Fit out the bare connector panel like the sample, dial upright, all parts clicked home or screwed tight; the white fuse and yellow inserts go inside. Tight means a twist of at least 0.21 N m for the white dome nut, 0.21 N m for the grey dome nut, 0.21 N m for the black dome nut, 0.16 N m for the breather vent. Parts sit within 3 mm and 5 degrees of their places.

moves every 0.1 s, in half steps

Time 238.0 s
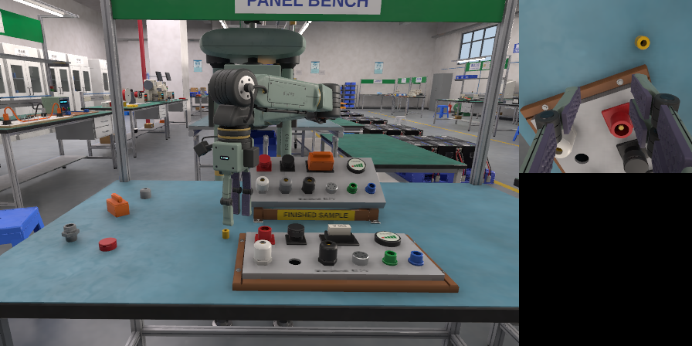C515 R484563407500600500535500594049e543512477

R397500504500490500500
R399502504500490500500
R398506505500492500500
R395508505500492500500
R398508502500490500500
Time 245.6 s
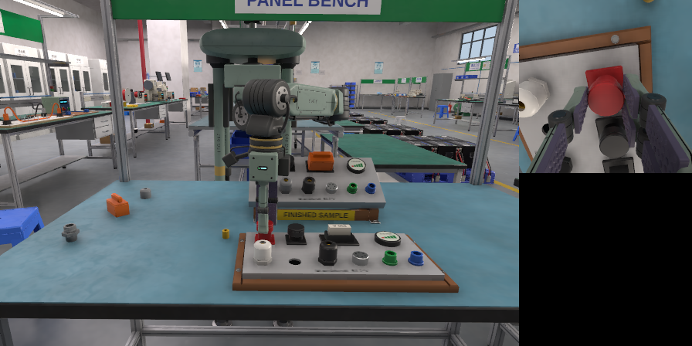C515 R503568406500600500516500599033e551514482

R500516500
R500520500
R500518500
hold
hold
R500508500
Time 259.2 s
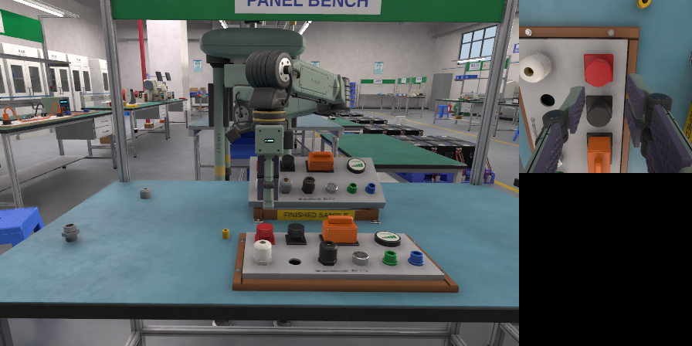C515 R501556409500600500501500600040e552508485

R394502509
R399502510
R398500508
R394502509
R398504508
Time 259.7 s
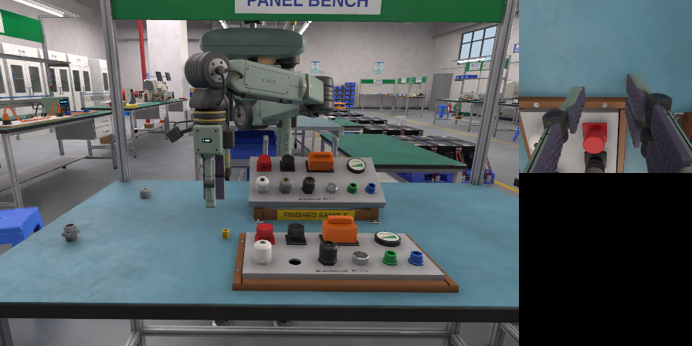C515 R472556411500600500501500600040e538507475

R396504509
R396504509
R395506511
R396506509
R396506509
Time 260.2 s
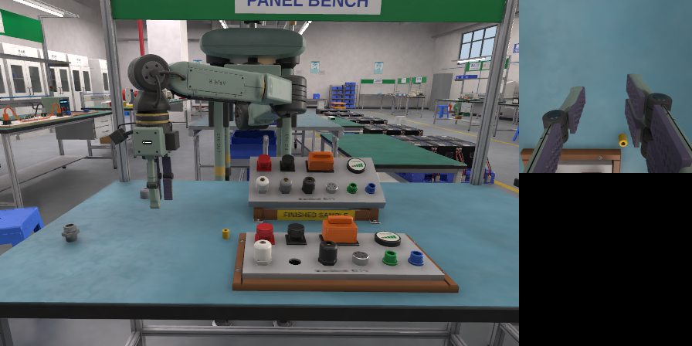C515 R444558414501600500501500600040e519507467

R395508508
R395510508
R396512509
R396512509
R396514509
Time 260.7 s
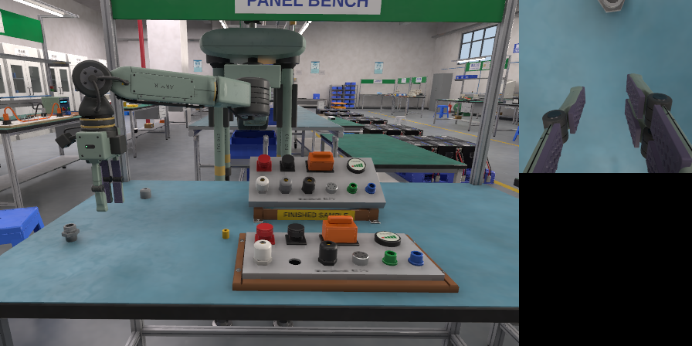C515 R419560416501600500501500600040e495509463

R396520509
R406524508
R423526506
R447526505
R472522502
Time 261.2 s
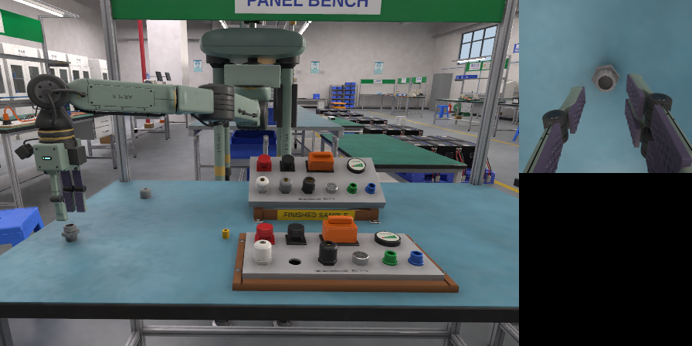C515 R395567418501600500501500600040e472512465

R492512500
hold
hold
hold
R500516500
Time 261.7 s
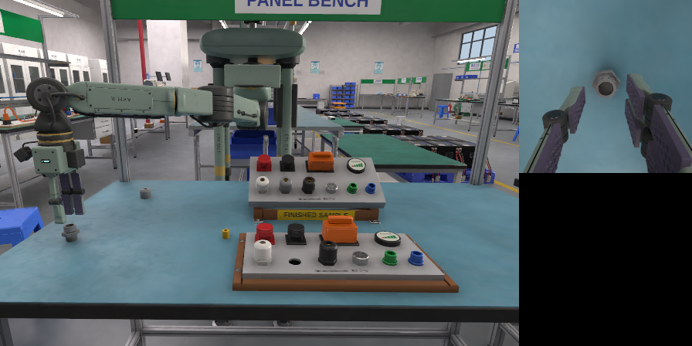C515 R395568418500600500501500600040e471513465

R500530500
R500534500
R500526500
R500516500
hold
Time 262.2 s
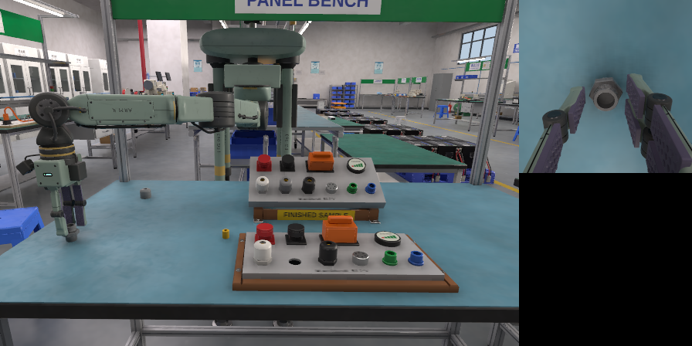C515 R395575418500600500501500600040e472517465

hold
R500500500500500500460
hold
hold
hold
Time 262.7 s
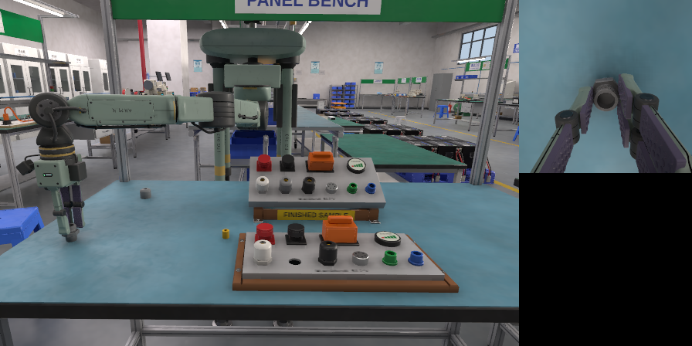C515 R395575418500600500501500600024e472517465

hold
hold
hold
hold
hold
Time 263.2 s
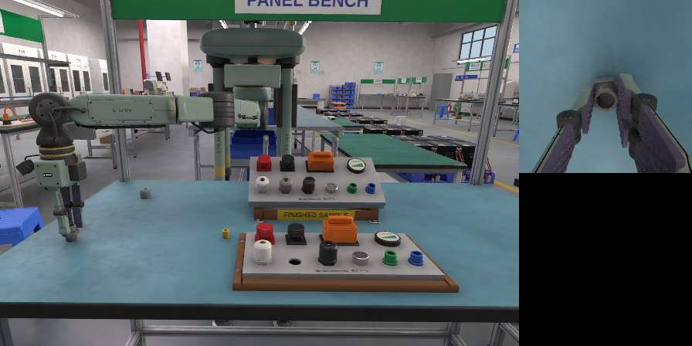C515 R395575418500600500501500600022e472517465

hold
R509480497500498500500
R524462494500496500500
R553454486501494501500
R580458477501492501500
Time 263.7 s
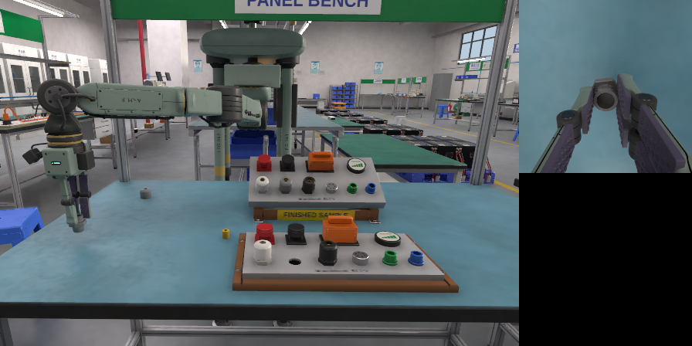C515 R403567415500600500498500600022e477513464

R597460472500490500500
R601466474501492499500
R600470472501492499500
R604470471501490499500
R604472471501490499500
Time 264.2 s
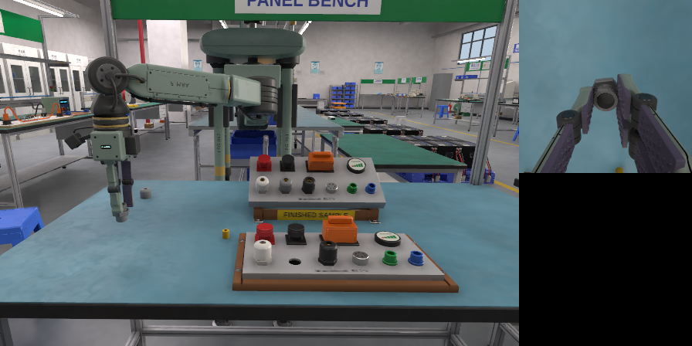C515 R431558408500600500489500599022e500508463

R603476472500490500500
R604478471500490500500
R601480471501490499500
R604480471501490499500
R604482471500490500500
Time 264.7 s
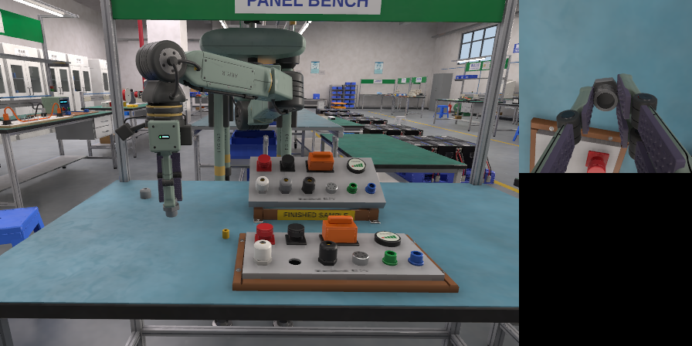C515 R459552400500600500480500598022e517505467

R606486469500492500500
R607488471500492500500
R603492472500490500500
R606496469499490499500
R609504470500490497500
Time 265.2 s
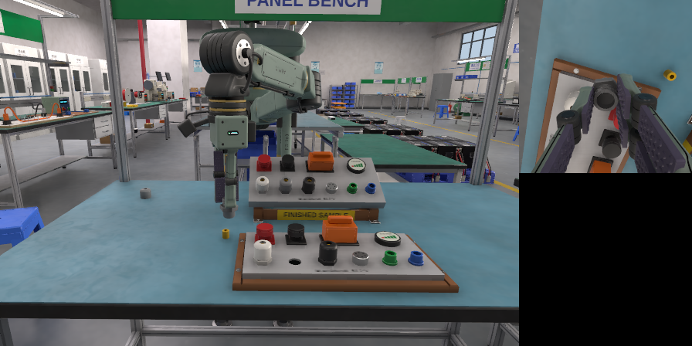C515 R488550392499600500471500596022e529504471

R603510472501490499500
R601520471500490500500
R597530472499492499500
R581548479499492499500
R557560485499492499500
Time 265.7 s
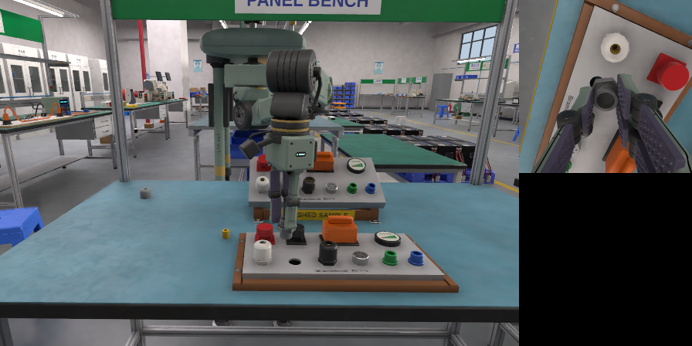C515 R512557386499600501464499593022e534509473

R531552490
R511536495
R501516499
R501506501500498500500
hold
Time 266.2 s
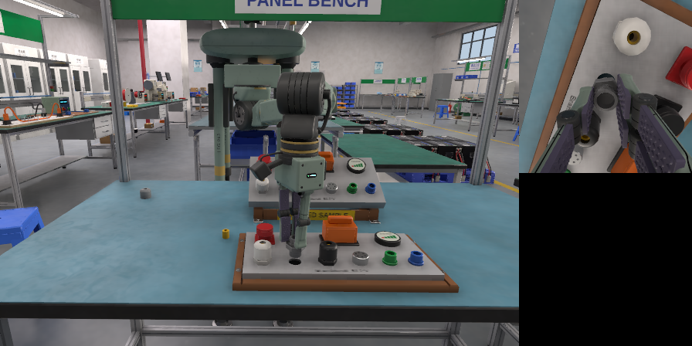C515 R516566385500600500461500592022e536513473

hold
R500510500
R497520500
R500522500500498500500
R500518500
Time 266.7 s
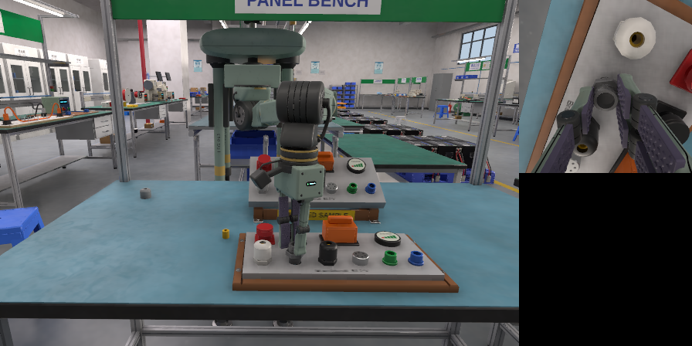C515 R516569385500600500460500592022e536514473

R500518500
R500522500
R500524500
R500520500
R500520500
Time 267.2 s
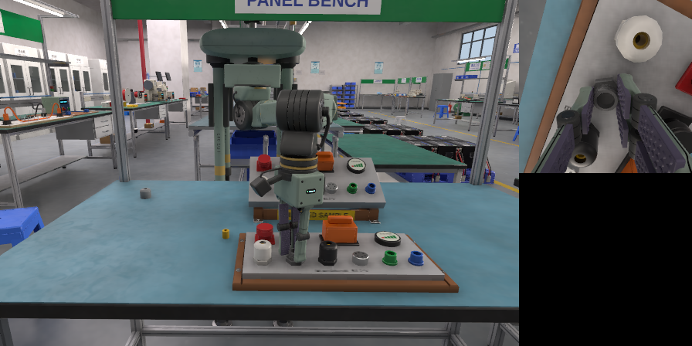C515 R516572385500600500460500592022e537516473

hold
hold
R500510500
R500502500
R500498500
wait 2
R500496500500500500510
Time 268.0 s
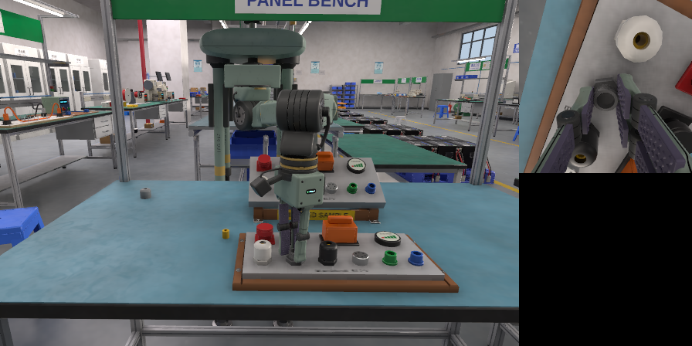C515 R516572385500600500460500592022e537516473

hold
hold
hold
hold
hold
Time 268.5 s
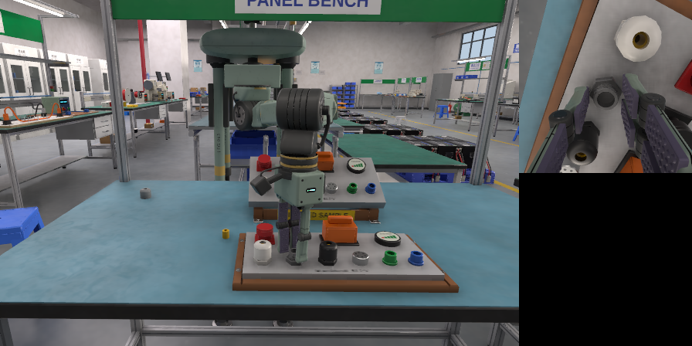C515 R516572385500600500460500592032e537516473

R500476500
R497450503
R484444518
R466452534
R447470555e532488519
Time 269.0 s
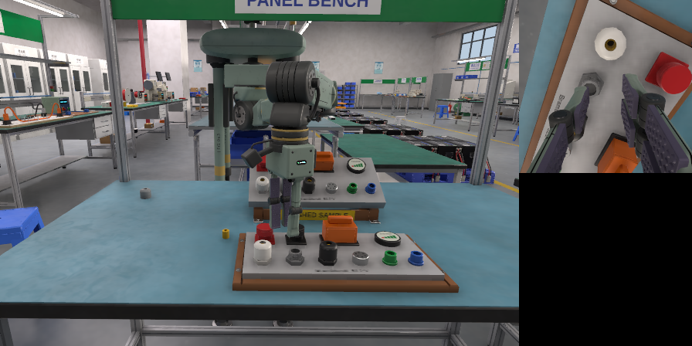C515 R512561389500600499460501592032e539510475

R431482573e539490527
R422496581e536492527
R422504581e525496518
R422514581
R427524577
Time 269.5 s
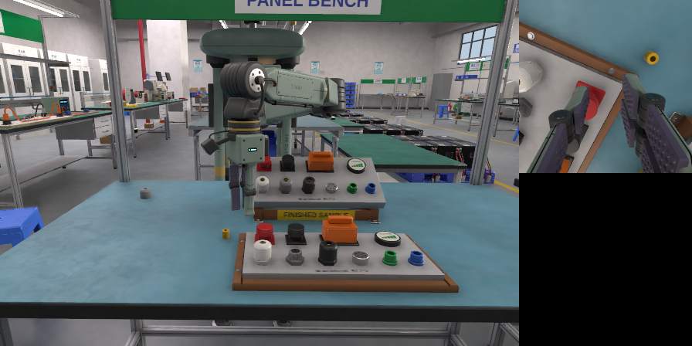C515 R490561412501600499461501592032e547508481

R436540569
R449552554
R469550532
R485536514
R496520504
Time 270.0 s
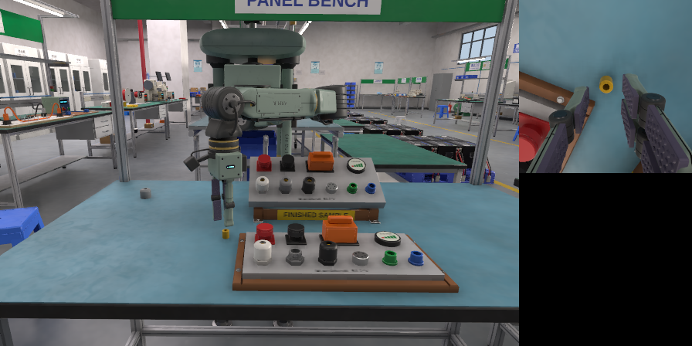C515 R481572421500600500460501592032e549512481

hold
hold
hold
R500514500
R500528500
R500532500
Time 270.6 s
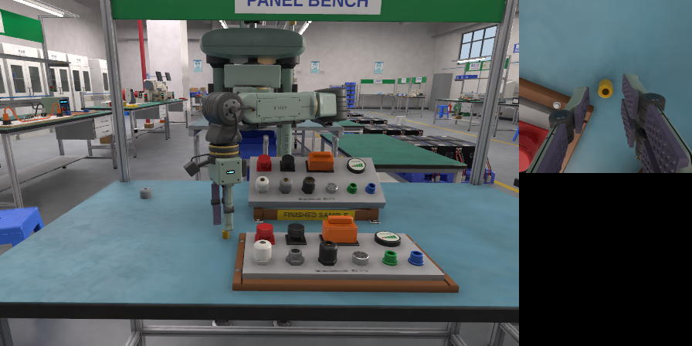C515 R481574421500600500460500592032e549514481

R500524500
R500512500
R500504500
hold
R500500500500500500468
hold
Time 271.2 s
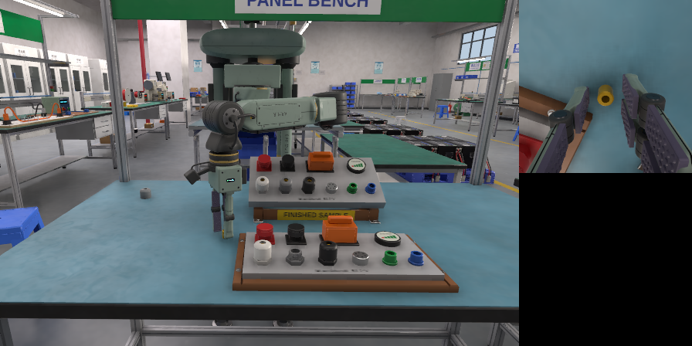C515 R481578421500600500460500592032e549516481

hold
hold
hold
hold
hold
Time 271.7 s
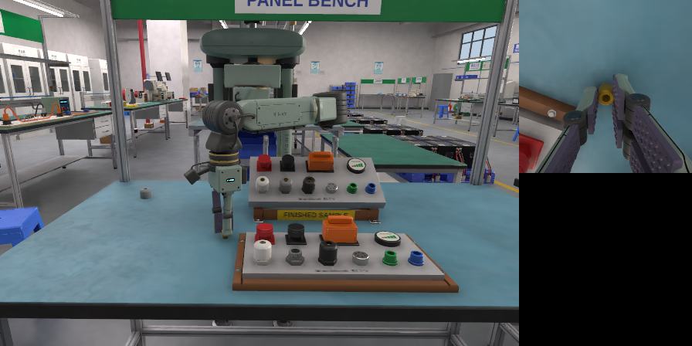C515 R481578421500600500460500592014e549516481

hold
hold
hold
hold
hold
